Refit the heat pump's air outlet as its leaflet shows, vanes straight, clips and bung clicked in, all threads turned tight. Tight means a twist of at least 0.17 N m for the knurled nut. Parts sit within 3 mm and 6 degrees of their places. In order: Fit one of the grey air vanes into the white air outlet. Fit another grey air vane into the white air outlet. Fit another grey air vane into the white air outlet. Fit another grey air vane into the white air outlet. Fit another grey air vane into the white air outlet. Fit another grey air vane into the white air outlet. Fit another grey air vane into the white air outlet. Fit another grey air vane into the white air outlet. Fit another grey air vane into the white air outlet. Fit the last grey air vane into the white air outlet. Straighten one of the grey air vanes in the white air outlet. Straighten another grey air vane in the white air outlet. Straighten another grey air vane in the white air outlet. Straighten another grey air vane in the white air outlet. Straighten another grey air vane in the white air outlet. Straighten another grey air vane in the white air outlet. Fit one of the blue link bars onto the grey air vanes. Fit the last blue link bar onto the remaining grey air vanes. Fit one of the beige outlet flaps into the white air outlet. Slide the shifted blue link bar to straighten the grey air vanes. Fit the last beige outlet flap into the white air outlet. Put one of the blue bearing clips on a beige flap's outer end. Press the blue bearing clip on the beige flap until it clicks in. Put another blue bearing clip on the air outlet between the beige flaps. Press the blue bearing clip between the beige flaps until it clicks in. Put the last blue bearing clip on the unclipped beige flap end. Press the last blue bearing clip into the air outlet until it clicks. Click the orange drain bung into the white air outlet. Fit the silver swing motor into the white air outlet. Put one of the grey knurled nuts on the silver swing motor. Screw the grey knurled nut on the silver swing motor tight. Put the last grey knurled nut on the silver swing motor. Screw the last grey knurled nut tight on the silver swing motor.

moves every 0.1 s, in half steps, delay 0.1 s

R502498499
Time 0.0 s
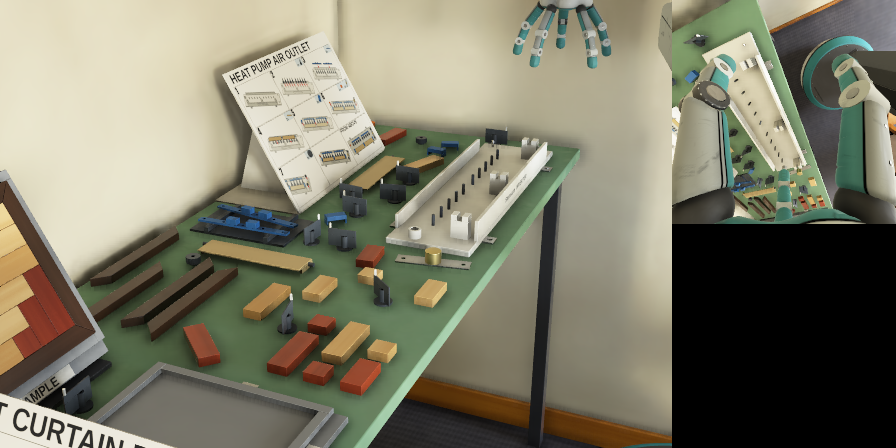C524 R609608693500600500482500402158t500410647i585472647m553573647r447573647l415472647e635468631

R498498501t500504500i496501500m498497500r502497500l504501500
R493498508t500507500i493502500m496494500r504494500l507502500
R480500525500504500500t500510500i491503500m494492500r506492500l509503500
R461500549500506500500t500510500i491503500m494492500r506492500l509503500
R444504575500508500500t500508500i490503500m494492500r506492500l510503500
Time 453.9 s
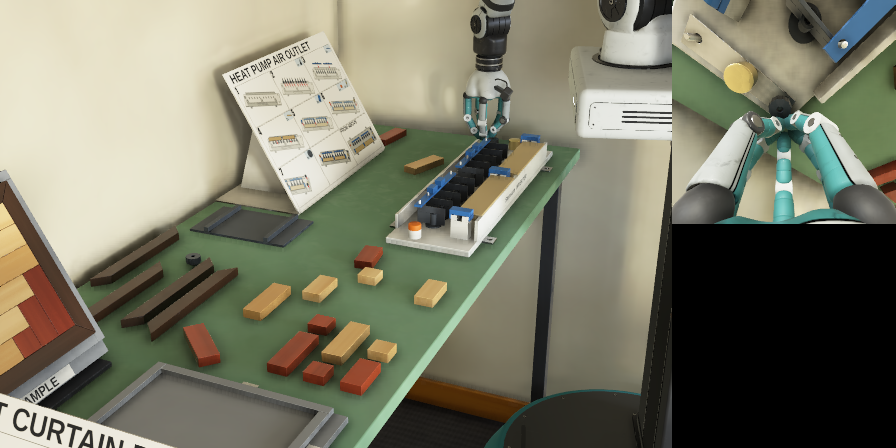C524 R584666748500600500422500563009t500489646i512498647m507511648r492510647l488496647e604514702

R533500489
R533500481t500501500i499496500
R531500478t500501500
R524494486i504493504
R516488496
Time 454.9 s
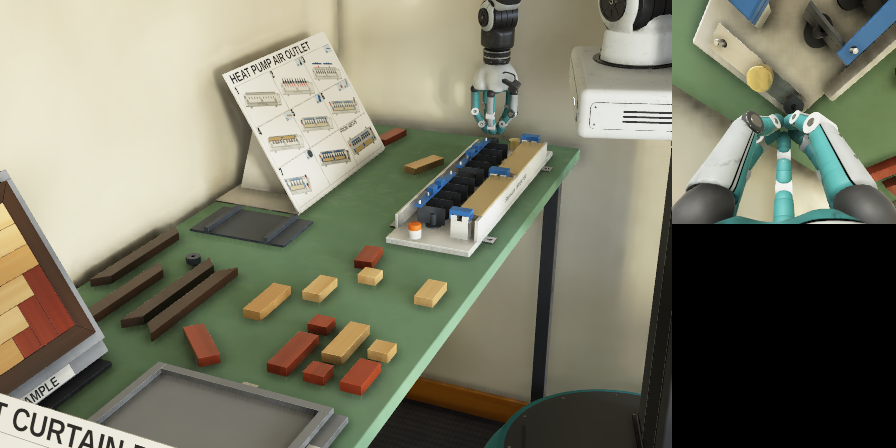C524 R585662748500600500422500563010t500487647i511496647m508511648r492510647l488496647e606511700

R461514488
R485516486
R509514488
R522508499
R526502509
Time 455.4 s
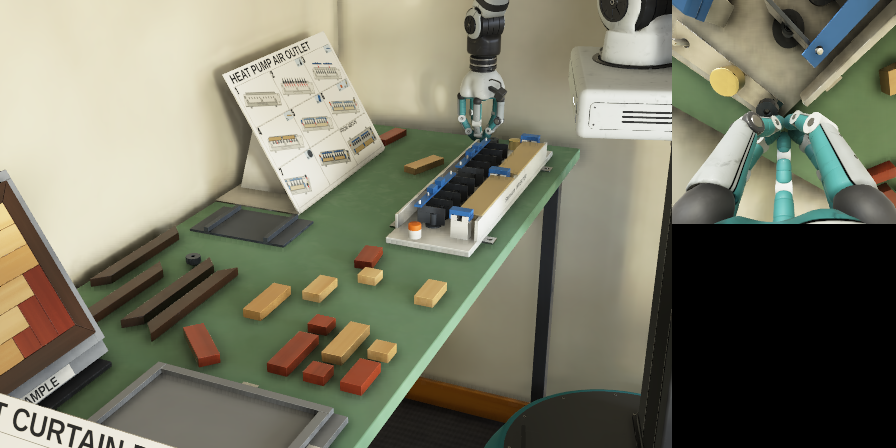C524 R579666746500600500422500563008t500490646i512497647m508511648r492510647l488496647e601514700

R530502508t500497501
R531502503
R535500496t500496502
R534498490
R533500481t500499500i499496500
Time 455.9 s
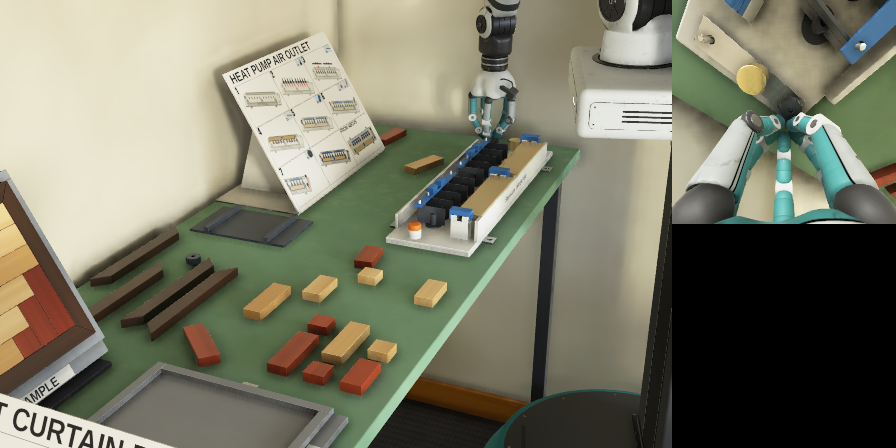C524 R586666748500600501422500563011t500487647i512502646m507513648r492510647l488496647e604514702

R531500478t500501499
R525494484i503493503
R518488495t500501500i504494504
R494482510i502498502
R471482518i501500500
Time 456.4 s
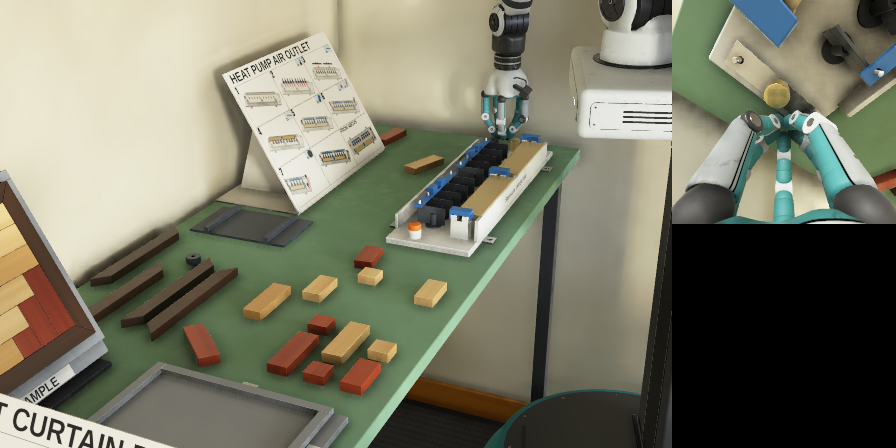C524 R591664746500600500422500563010t500487647i512496647m508511648r492510647l488496647e608511701

R452486513
R446496503
R449506492
R460514486
R485516486
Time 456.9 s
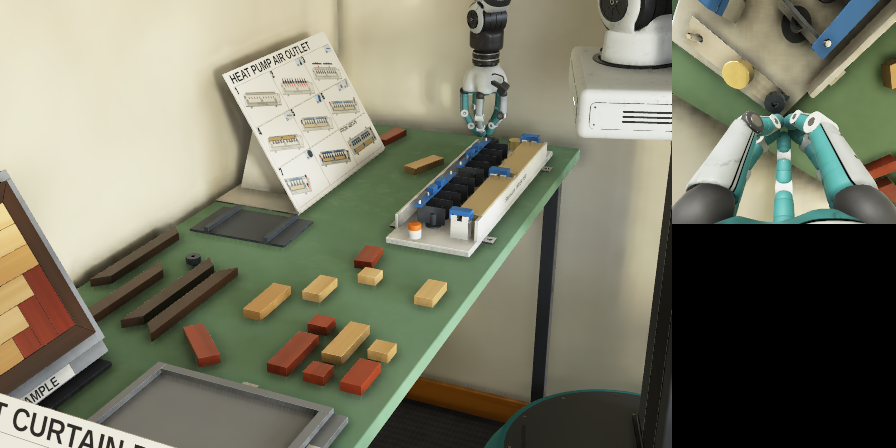C524 R578664746501600500422500563010t500487647i512496647m508511648r492510647l488496647e601513700

R510514490
R522508499
R526502509
R530502508t500497501
R532502505i499499500
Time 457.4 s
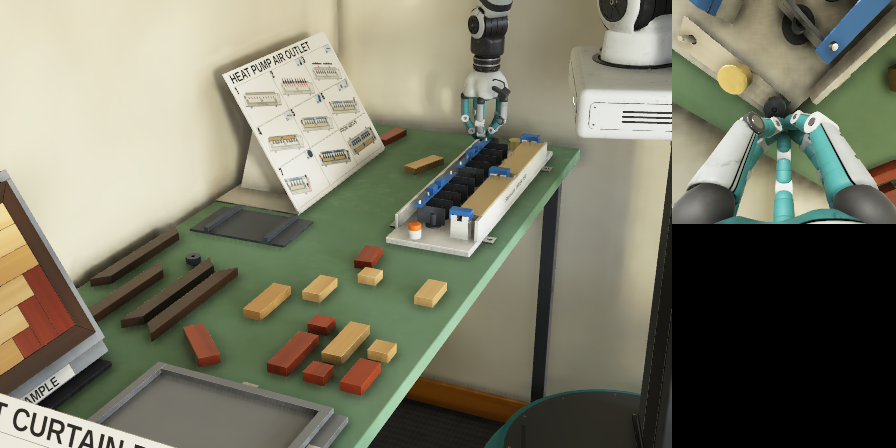C524 R582666747500600500422500563007t500491645i512497647m508511648r492510647l488497647e603514702

R535500496t500496502
R534498490
R533500481t500500501i499496500
R531500478t500501500
R525494484i504493503
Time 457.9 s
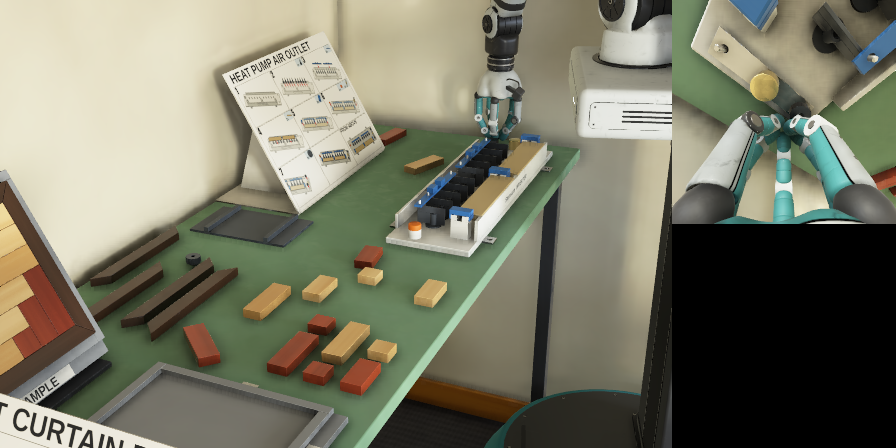C524 R590666746500600500422500563011t500487647i508499644m507513648r492510647l488496647e607513702

R516488496
R494482510i502498501
R473480517t500501499
R454486512
R449496503
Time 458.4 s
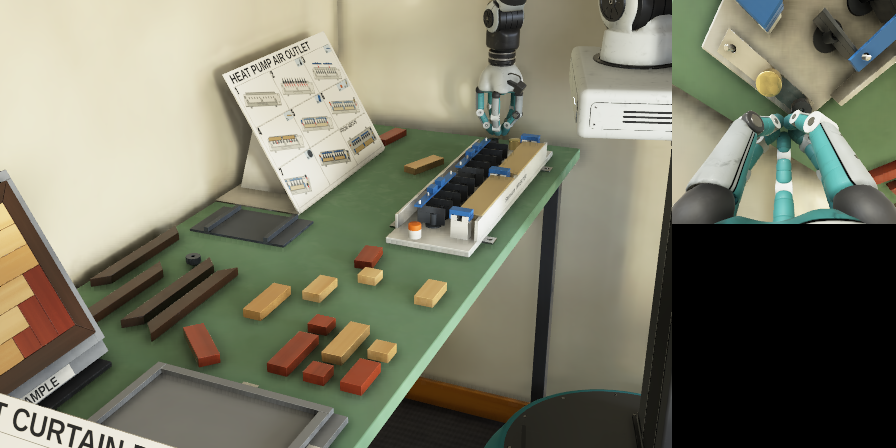C524 R586662748500600500422500563010t500487647i511496646m508511648r492510647l488496647e606511700

R465500499i500500501
R488498500
hold
hold
R483506491
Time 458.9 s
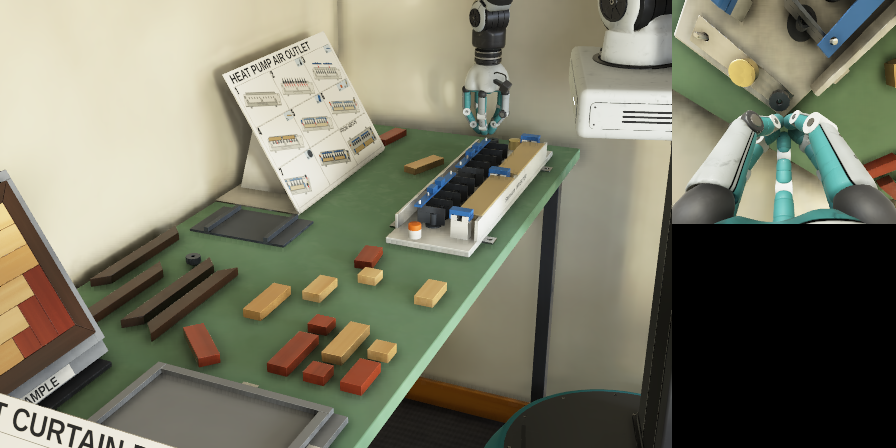C524 R582662748500600500422500563010t500487647i512496647m508511648r492510647l488496647e603512700

R472514486
R485518486
R508514489
R521508497
R526502506
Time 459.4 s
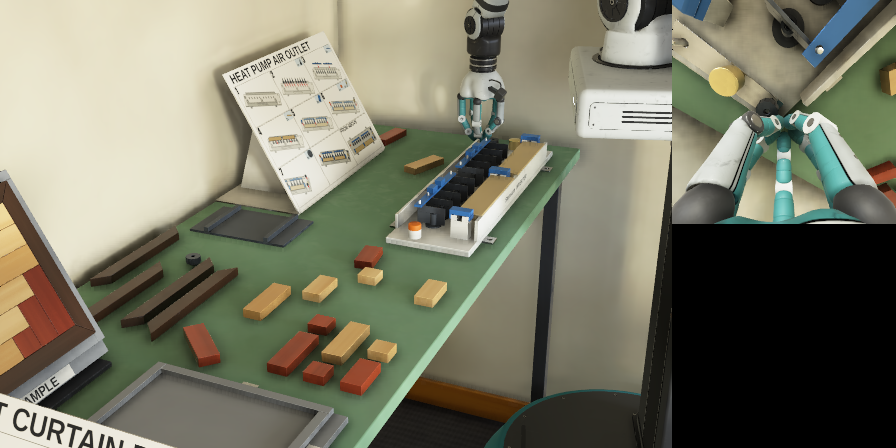C524 R579666746500600500422500563008t500490646i512497647m508511648r492510647l488496647e601514701

R530502508
R532500505t500496502
R535500496t500495502
R534500490
R531500482t500500501i499496500
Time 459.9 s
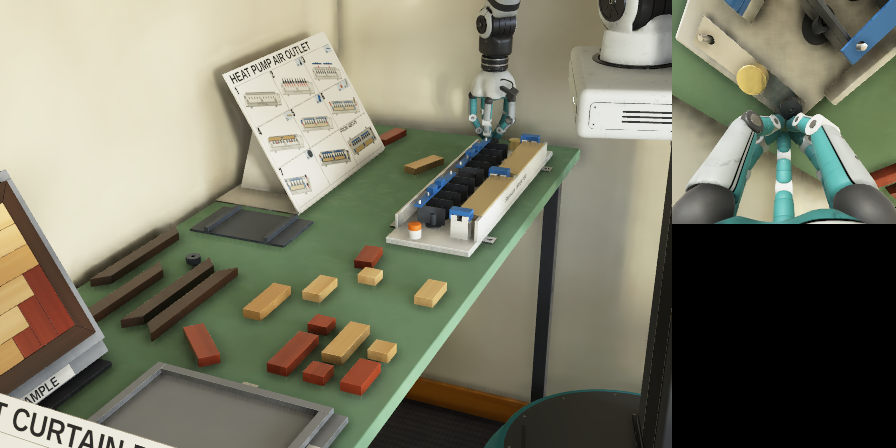C524 R587666748500600501422499563011t500487647i511503646m506514648r492510647l488496647e605514702

R530500476t500501500
R525494484i504493503
R518488495i506493503
R494482510i502498501
R473480517
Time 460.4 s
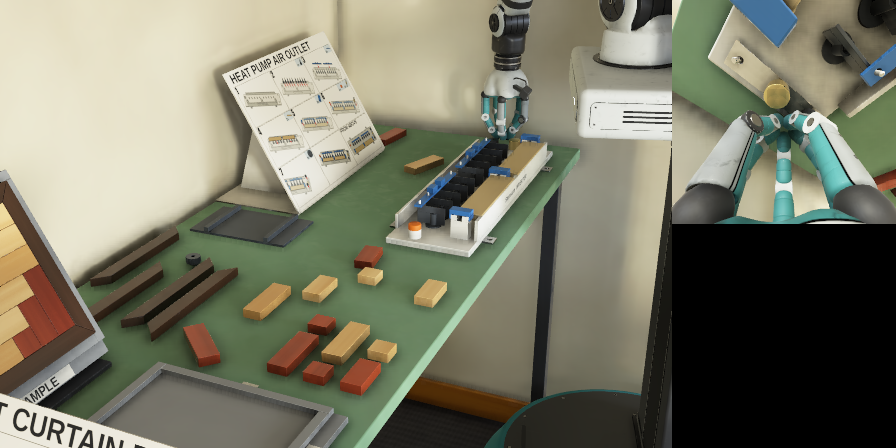C524 R592665745500600500422500563010t500487647i511495647m508511648r492510647l488496647e608512701

R453486515i500501500
R445496504
R448506493
R462514485
R487516485
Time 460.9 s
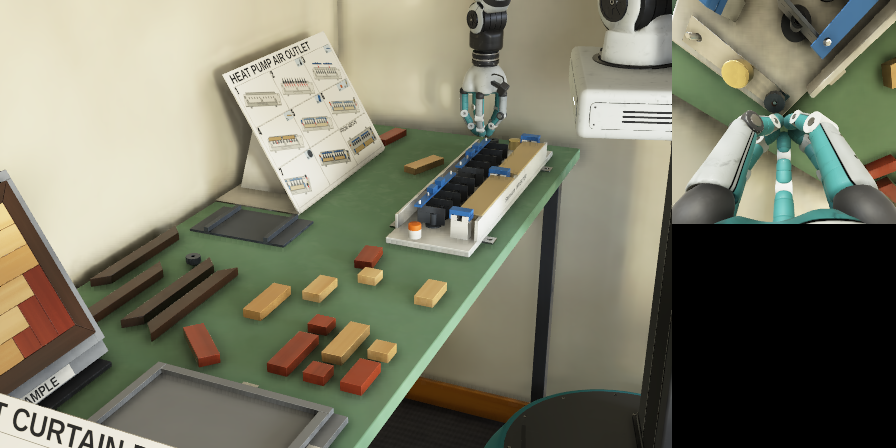C524 R579664746501600500422500563010t500487647i512496647m508511647r492510647l488496647e601514700

R508514491
R521508500
R526502506
R530502508
R532502505
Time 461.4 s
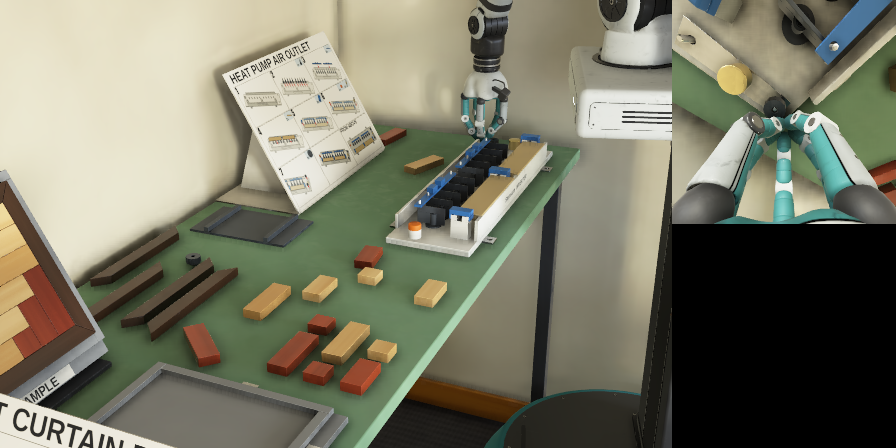C524 R582666747500600500422500563007t500491645i512497647m508511648r492510647l488497647e602514702

R535500496t500496502
R533498489
R533500481t500499500i499496501
R531500478t500501500
R525494484i503493503
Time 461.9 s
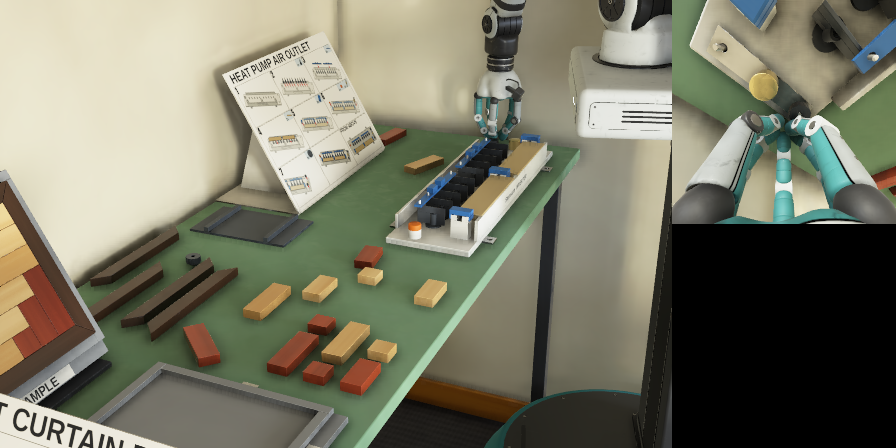C524 R589666746500600500422500563011t500487647i508502644m506514648r492510647l488496647e606513702

R519486494i505493503
R505478502t500501499i503497501
R492476502i501499500
R491482500
hold
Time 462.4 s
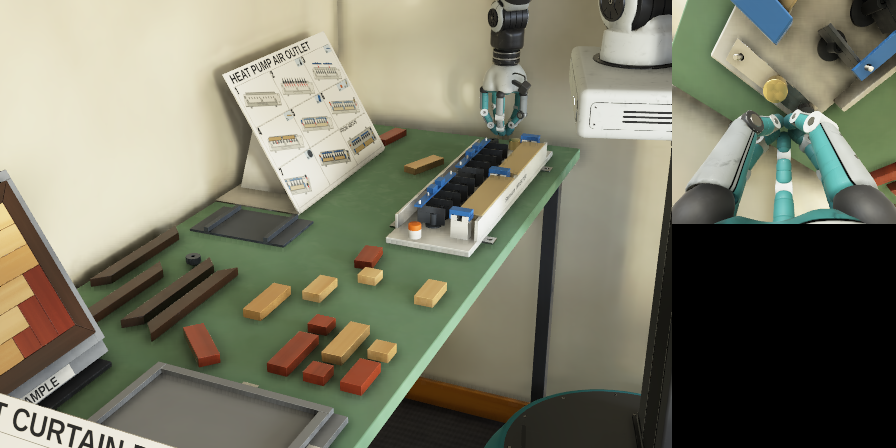C524 R591662745500600500422500563010t500487647i512496646m508511648r492510647l488496647e608510699

hold
hold
R478498481500484500500t500497500i503499500m502502499r498502500l497499500
R460496465500470500500t500494500i506498500m504505499r496505500l494498500
R468498472500470500500t500491500i509497501m505508500r495508500l491497500
R489504488500476500500t500492500i508498500m505507500r495507500
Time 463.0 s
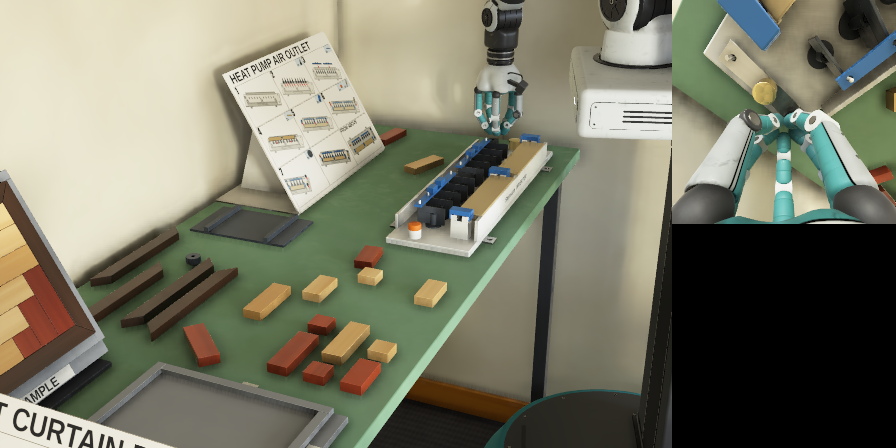C524 R586661741500600500414500551017t500483647i515495646m510513646r490513647l485495647e605509697

R501510497500482500500
R503514501501488502500t500498500i503499500
R503518501501494502500
R502518499
R501512497
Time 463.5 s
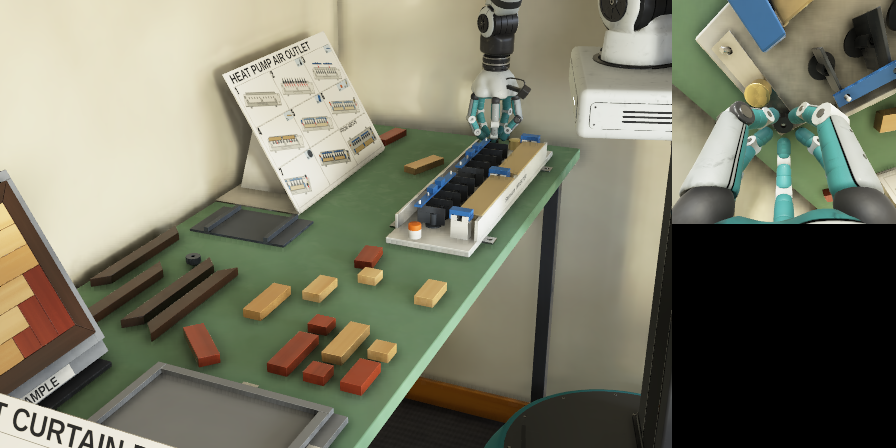C524 R585665741500600500409500541030t500477647i522493646m514519646r486519647l479493647e604511699

R499506498500500500500
hold
hold
hold
Rt500504500i497501500m498497500r502497500l504502500
Rt500508500i494502500m496495500r504494500l506502500
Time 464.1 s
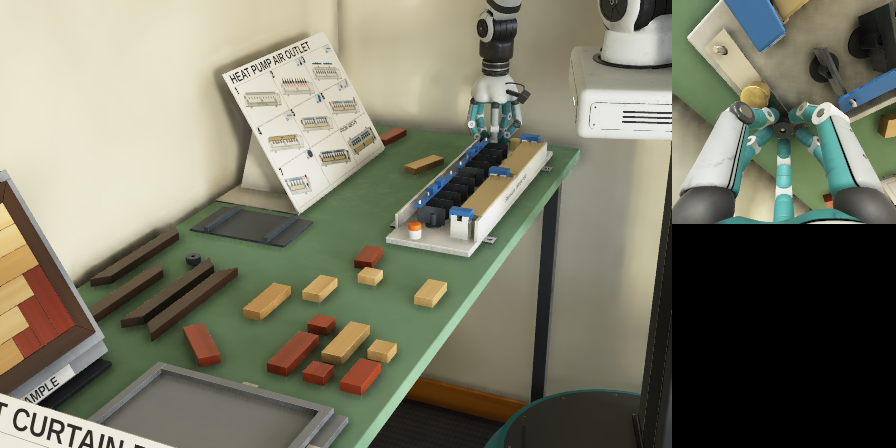C524 R585667741500600500409500540030t500477647i522493647m514519646r486519647l479493647e603512700

R502498499t500506500i491503500m494492500r506492500
Rt500501500i495502500m497496500r504495500l502500499
Rt500500499m500499500r500500499
Rt500509496i492503495m495493495r506492494l511504495
Rt500515493i485505490m490487490r510485489l518506490
Rt500518490i480507486m487482486r514480485l524508485
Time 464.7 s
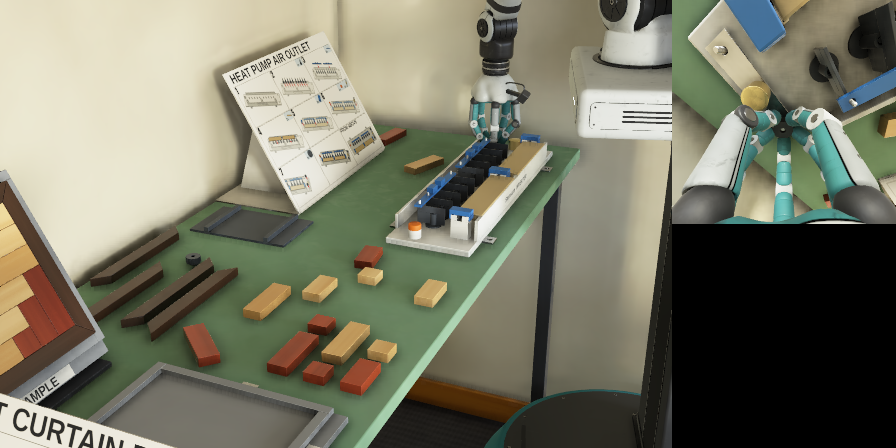C524 R585667741500600500409500541020t500482647i516495647m510514647r489515647l482494647e603512700

R502498499500508500500r513480486l523507486
R502498499500522500500t500516491i481506488
R502498499500538500500
R502498499500550500500
R501498497500554500500
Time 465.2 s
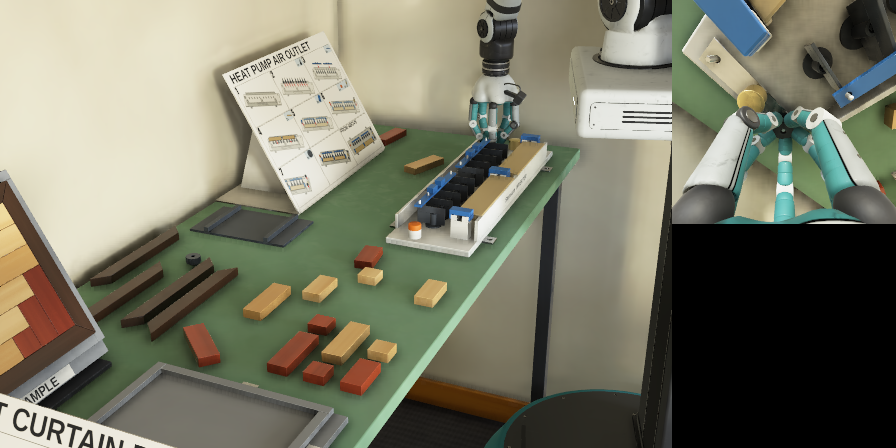C524 R585667741500600500419500558018t500483647i514493646m511513646r492516647l483496647e603512700

R501498497500556500500i482510487m486484487r509478486l522504486
R501498497500556500500m485485487r508478486l523502486
R501496497500556500500
R501496497500556500500i482512487r507477487l523501487
R501498497500556500500
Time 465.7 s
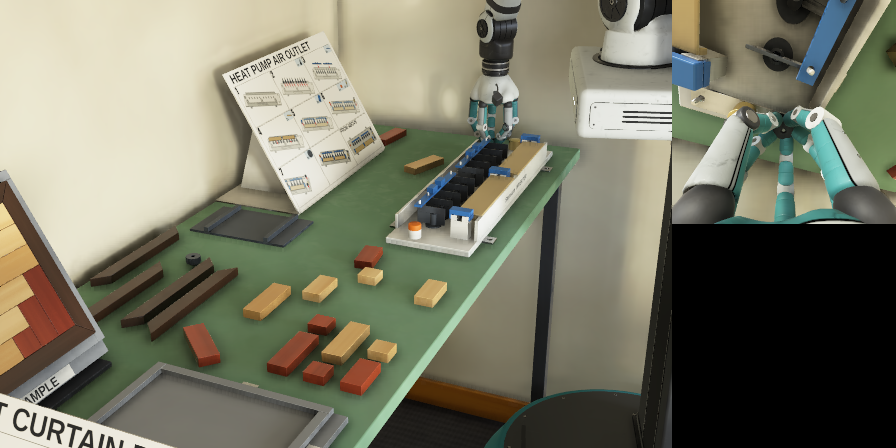C524 R585667741500600500454500589018t500483647i514493646m511512646r493516646l483497647e603512700

R501498497501556502500i483513487m484486487r506476486l523500487
R501498497500558500500i484516487m483486487r504475486
R501498497502550499500i485517487m482487487l524498487
R501496497502534499500r503474486l524497487
R501496497500524500500
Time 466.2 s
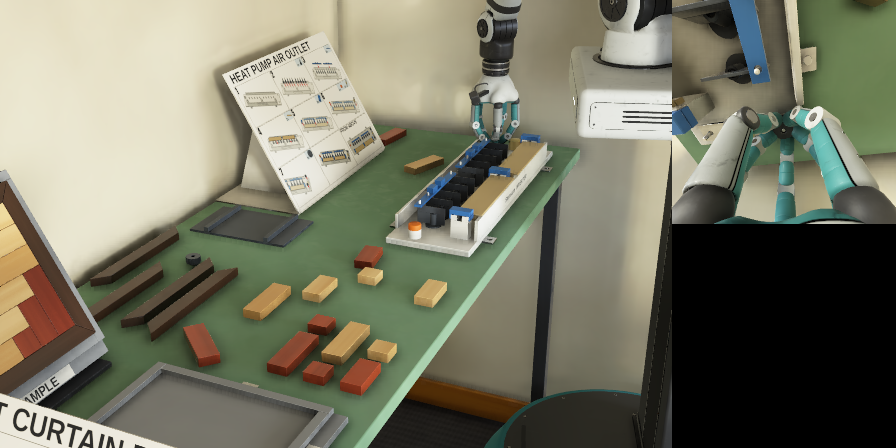C524 R585667741500600500504500600018t500484646i514492646m512511646r494517647l483498647e603512700

R501498497500522500500i484518487m481488487r502473486l525496487
R501498497500522500500l525495487
R501496497500520500500i485520486m480489487r501472485l525493486
R501498497500530500500
R501498497500544500500m479489487l526492486
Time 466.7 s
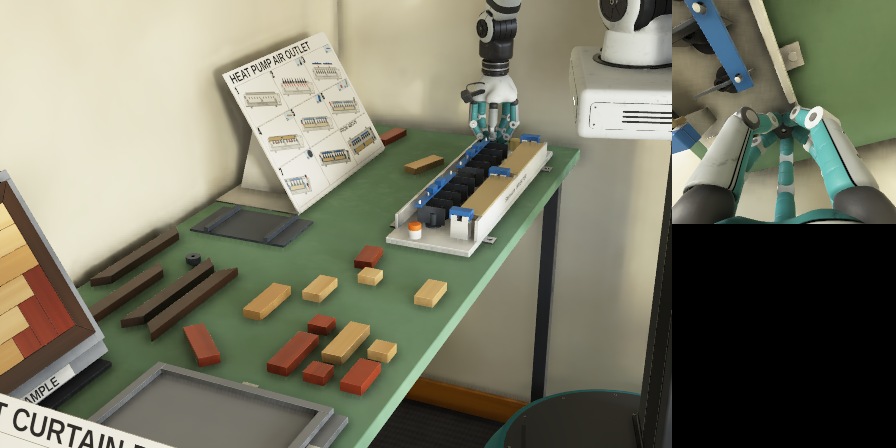C524 R585667741501600500520500598018t500484646i514492646m512511646r492516647l483498647e603512700

R501498497501546502500m478490487r509478486l525490487
R501498497500484500500
Rm477490486r511480486l525491486
hold
Rt500514492i484517487m480488486r515483486
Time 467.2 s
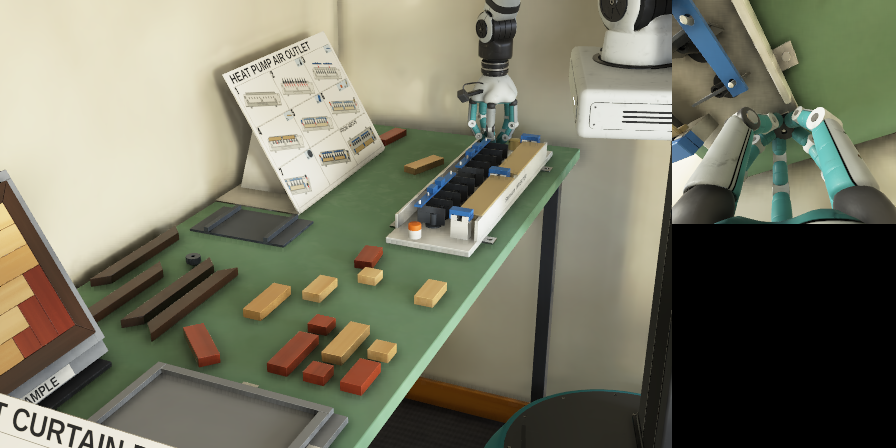C524 R585667741501600500526500597018t500484646i515495646m510514646r485510646l483495647e603513700

hold
R502498499t500508496i490509493m490491493r509490493l514499493
R503498501501502502500t500501500i499501500m499499500r500499500l501500500
R504494500t500499500i501500500m500501500r499500500l499500500
R504488500501502502500l499499500
R503484501501484502500t500500499i500501499m499501499r499500499
R501484502501446502500t500500499i500501499m500500499r499501500l499499500
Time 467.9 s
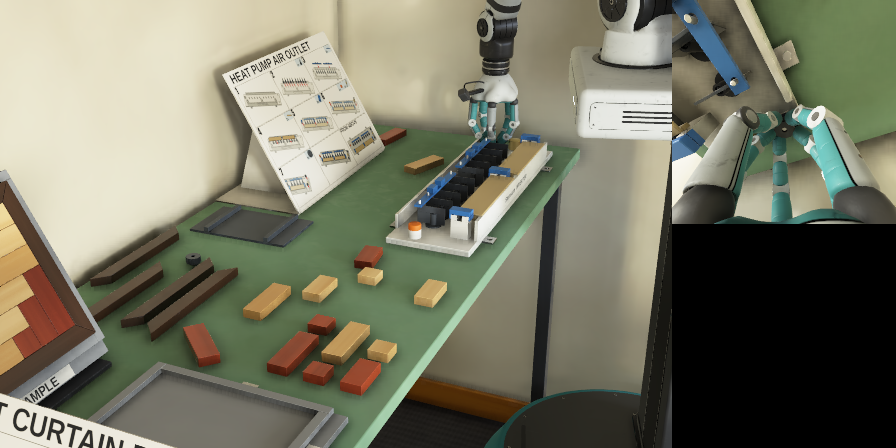C524 R585666741500600500527500596022t500482647i517493647m511516647r484511647l482495647e603512700

R502490499500418500500t500496500i504500500m502503500r497504500l496498500
R501496497500408500500t500495500m503503500r500506500
R499498498500406500500r502506500
R500498500500404500500t500498500i502499500r503504500
R502498499500404500500r502502500l500500499
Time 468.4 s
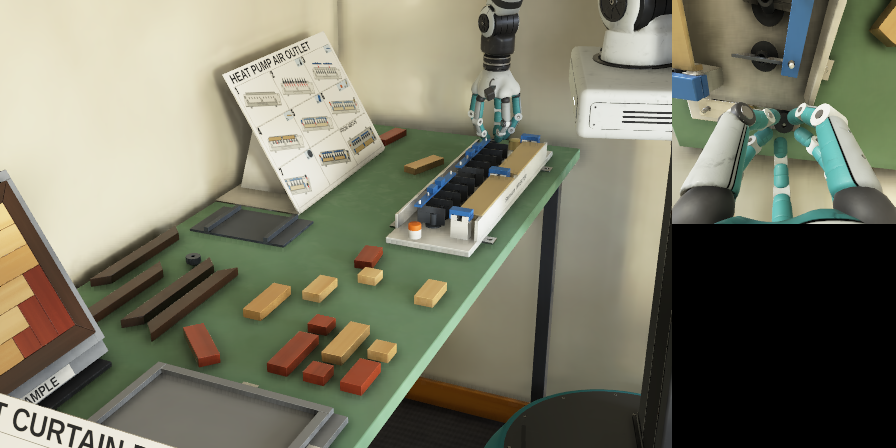C524 R585664741500600500450500587029t500478646i520493646m513518646r484517647l478493647e604511699

R502498499500406500500i501500500
R501502497500424500500r501501500
R501510497500460500500
R502514499
R500510500
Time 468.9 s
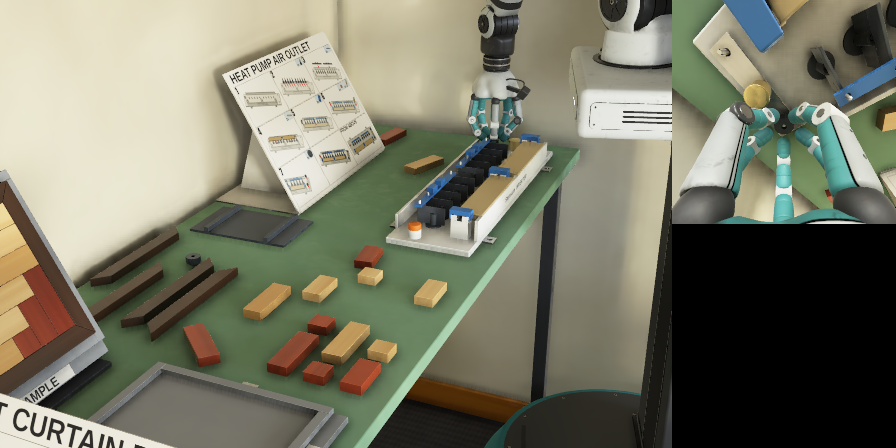C524 R585665741500600500409500542029t500477646i521493646m513518646r486518647l479493646e604511699

R500504500
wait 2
Rt500501500i499500500m499499500r501499500l501500500
Rt500505500i496501500m497496500r503496500l504501500
Rt500508500i493502500m495494500r505493500l507503500
Rt500505500i491503500m497496500r503496500l509503500
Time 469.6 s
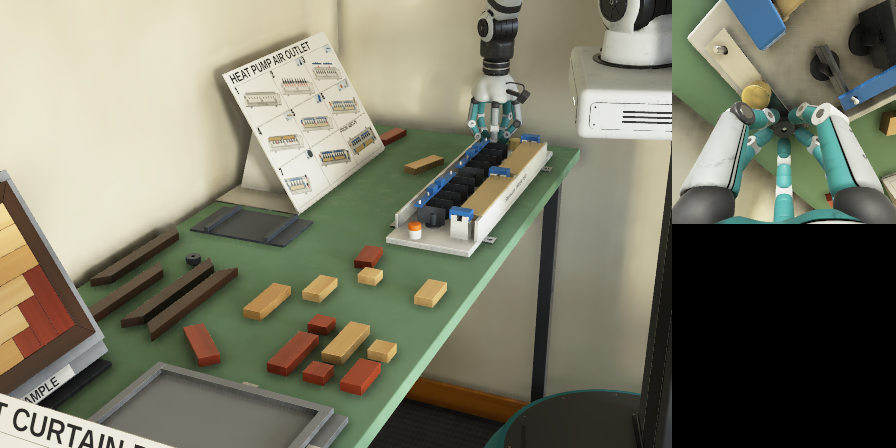C524 R585667741500600500409500542024t500480647i520494646m512516647r488517647l480493646e603512700

Rt500499500i501500500m500499500r503495500l502501500
Rt500505497i493502496m496494496r504494496l506502496
Rt500512494i485504491m491487491r509487491l514504491
R501500497t500513493i483505490m490486490r509487490l515505490
Rt500511494i485504491m490488491r509488491l514504491
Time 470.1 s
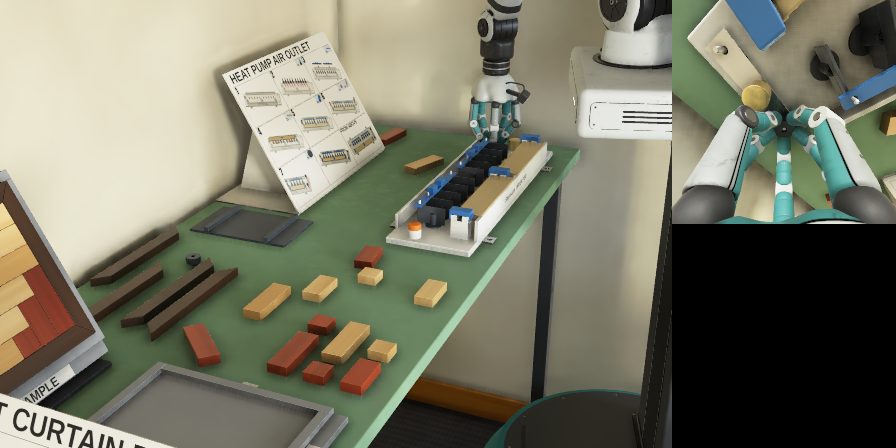C524 R585667741500600500409500542018t500483647i517495647m511514646r490513647l483495646e603512700

R501498497500514500500m491488492r509489492l514504492
R501498497500530500500
R502498499500542500500i486504492
R501498497500552500500t500512494i484506491m488488491r509486491l516503491
R501498497500556500500t500513493i482508489m485487489r508483489l518502490
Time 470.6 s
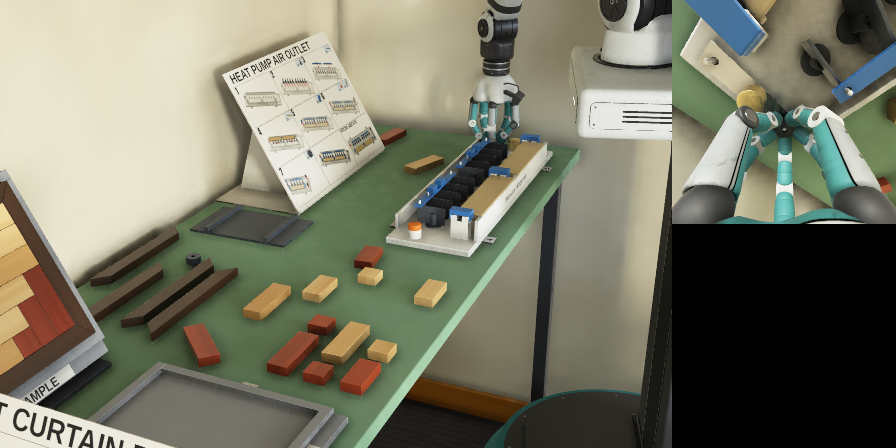C524 R585667741500600500422500562019t500483646i517493646m513512646r493515646l483496646e603513700

R501498497500556500500t500515492i481510488m482486488r508481488l520501489
R501498497500558500500i482511488m481487487r506480488l519499489
R502496499500558500500t500515491i484513488m480488487r505479487l520497489
R502496499500556500500i486515489m480489488r503477488l521494489
R502496499500556500500i488518489m480490488r501476488l522491489
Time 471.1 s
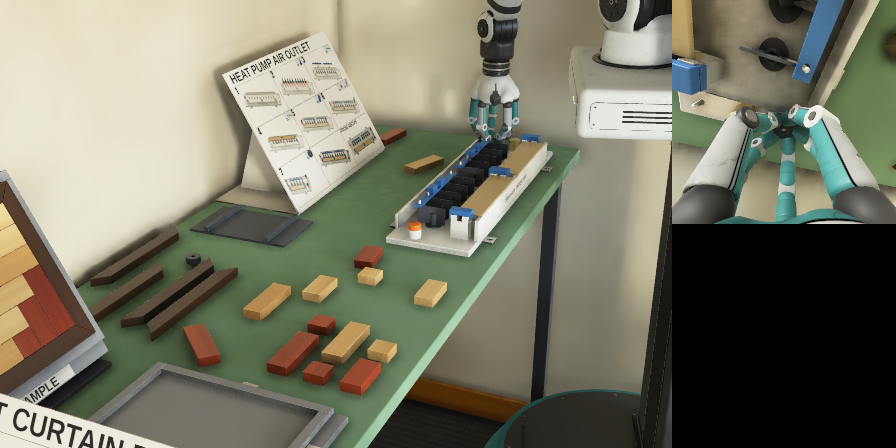C524 R585667741500600500459500591018t500483646i513489645m513510646r496517646l483500645e603513700

R502496499500558500500i489520490m479491489r498475489l522490489
R502496499500558500500i490522490m478493489r496474488l523488488
R502496499500560500500
R502496499502558499500t501515492i490523490m476494489r495473488l523487488
R502498499500490500500
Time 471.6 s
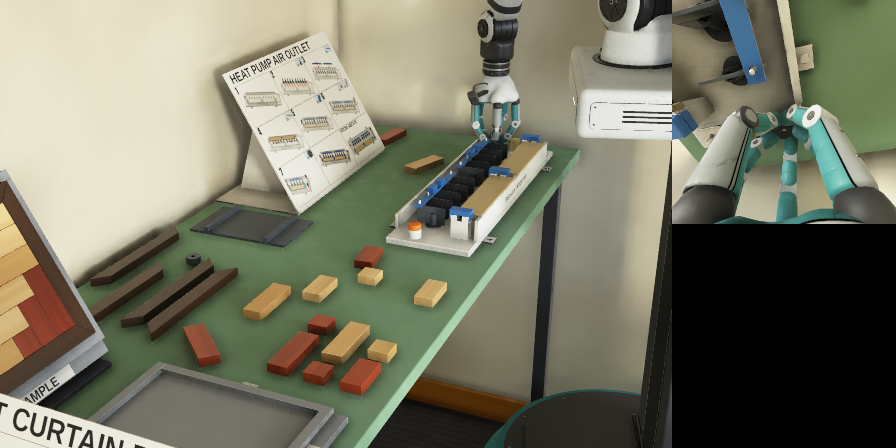C524 R585667741500600499508501600018t500483646i512488645m514509645r499517645l483500645e603513700

Rt501515491i490523489m475495488
hold
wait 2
R503498496t501512494i490515492m486492491r500480491l519496491
R503496496503504501500t500504498i497505498m494498498r500494498l506498498
R503492496t500499500i501500500m500501500r499500500l500499500
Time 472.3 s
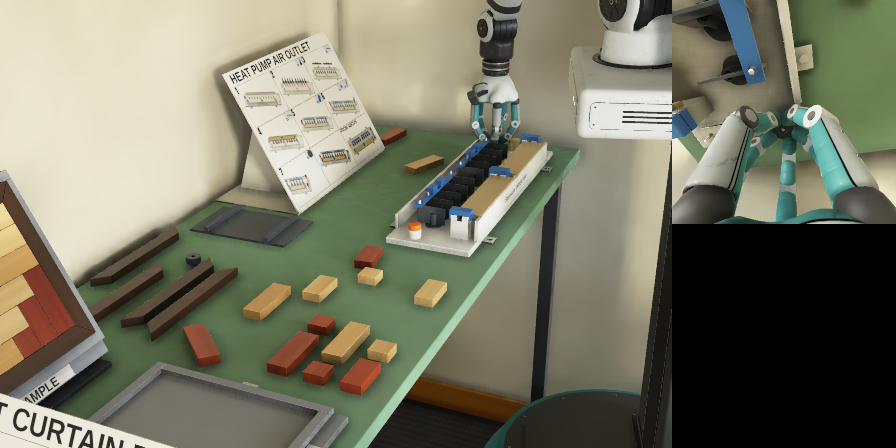C524 R585667741500600499503501600018t500483646i512488645m512511646r497517646l483499646e603512700

R503484496r499500500l499499500
R503474496t500499500i501500500m499501500
R503470498m500500499r499499499l500499499
R502480499t500497500i504501500m502503500r495502500l497497500
Rt500496500i506503501m502505500r492502501l497496501
